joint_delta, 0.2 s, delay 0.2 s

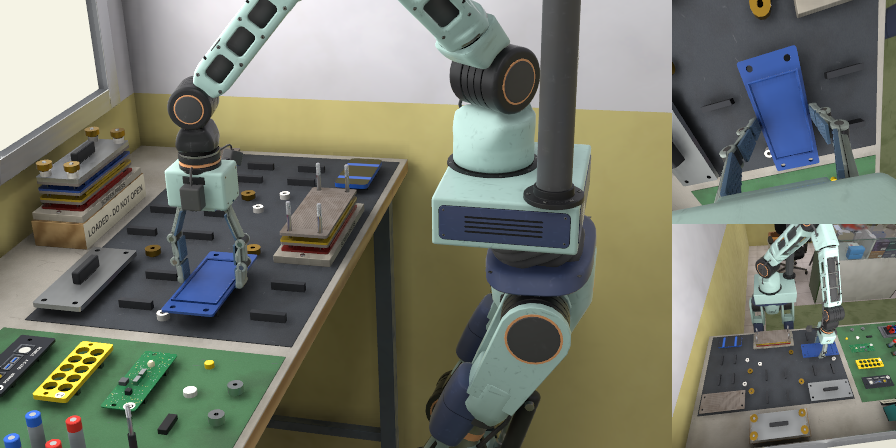R joints -54 38 -28 107 26 41 -80, 436 253 44, 0 0 -100, -100 -2 0, 83. Torso joints 393. Base. Camera -194 1584 776, 27 -87 -41, -96 -28 -5

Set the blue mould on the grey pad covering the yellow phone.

R461389434523437583521490 B500500500
